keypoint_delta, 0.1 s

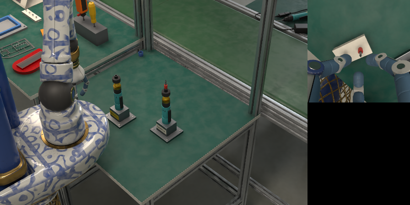R -345 1249 1492, 0 100 1, 91 1 -41, 27, tips 0 -22 147, 19 11 147, -19 10 146. Base. Camera 2097, -2 66 75, 100 3 0

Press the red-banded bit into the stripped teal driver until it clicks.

R503531500504501498495500502i500500500m500500500 B500500500
